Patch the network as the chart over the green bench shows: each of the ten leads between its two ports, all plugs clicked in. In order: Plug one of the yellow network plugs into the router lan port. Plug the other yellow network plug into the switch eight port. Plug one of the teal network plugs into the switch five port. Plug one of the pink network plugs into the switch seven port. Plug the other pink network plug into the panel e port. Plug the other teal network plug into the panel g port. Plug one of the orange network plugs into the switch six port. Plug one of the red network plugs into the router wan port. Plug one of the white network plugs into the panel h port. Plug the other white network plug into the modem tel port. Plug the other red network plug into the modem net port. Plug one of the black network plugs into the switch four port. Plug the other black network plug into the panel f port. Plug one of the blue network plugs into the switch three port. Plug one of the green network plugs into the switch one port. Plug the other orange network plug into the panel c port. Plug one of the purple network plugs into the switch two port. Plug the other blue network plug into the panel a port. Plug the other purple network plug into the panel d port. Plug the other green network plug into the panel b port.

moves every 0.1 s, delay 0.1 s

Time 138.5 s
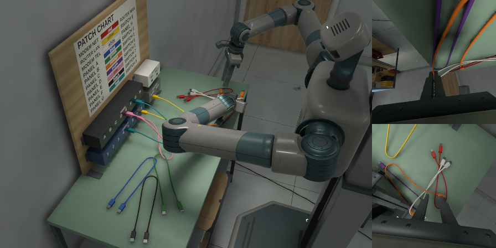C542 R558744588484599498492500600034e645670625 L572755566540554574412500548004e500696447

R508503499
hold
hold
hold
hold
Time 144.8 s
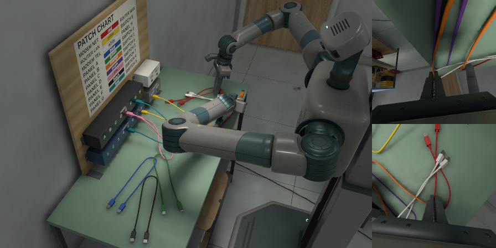C542 R546760590487599498482500598004e630672625 L572755566540554574412500547004e500696447

R500502499
hold
R501500499
R501496499
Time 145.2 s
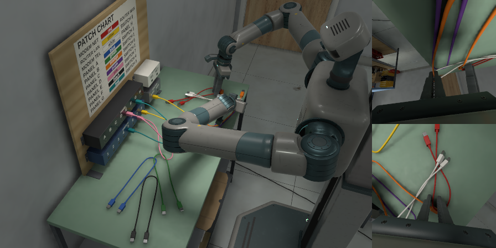C542 R546761591487599498482500598020e630672625 L572755566540554574412500547004e500696447

R502491499500500500505
R503481499
R505473499500501500505
R507467497500503500500
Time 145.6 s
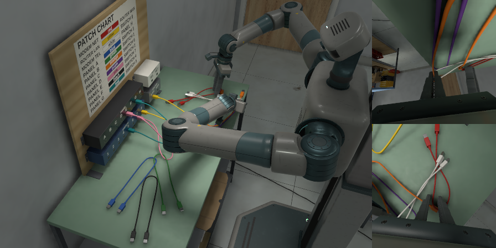C542 R547757590487599498482500598030e632671625 L572755566540554574412500548004e500696447

R510465494499506499504
R516470486496513498500e510490500
R521478477494520497503
R525486470492526496500
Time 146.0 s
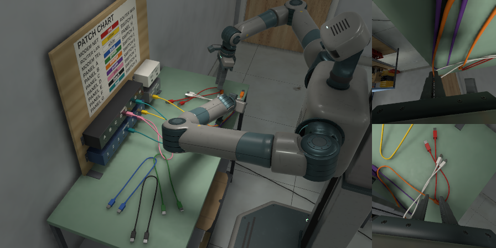C542 R551747587487599496495503600037e636668625 L572755566540554574412500548004e500696447

R526491468491528496500
R522494473492524497500
R516496479494518498500
R510497487496511499500
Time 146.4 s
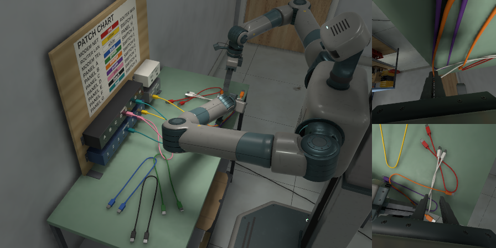C542 R558745578489599491522511597037e639669625 L572755566540554574412500548004e500696447

hold
hold
hold
R501499498
hold
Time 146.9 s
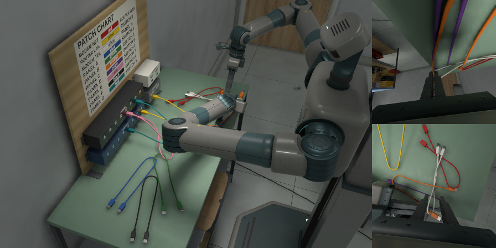C542 R559745577489599489527513595037e640669625 L572755566540554574412500548004e500696447

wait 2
R500503498500501500500
R499509497500501500493
R498517496500502501500
R497524495500502501496
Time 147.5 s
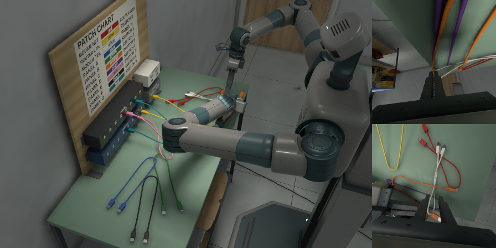C542 R558748576489599490528513595030e639670625 L572755566540554574412500547004e500696447

R496529494500502501500
R496530495500502501500e489506500
R497528495
R498524496
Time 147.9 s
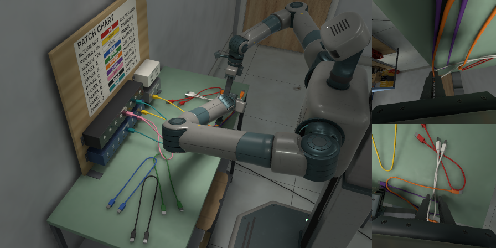C542 R557757575488599490530514594026e636672625 L572755566540554574412500547004e501696447

R499517496
R499511498
R499505498
hold
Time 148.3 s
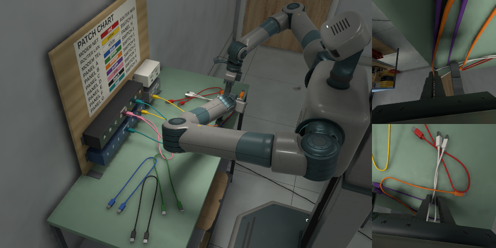C542 R556762574487599490530514594026e634673625 L572755566540554574412500547004e501696447

hold
R501500499500500500474
hold
hold
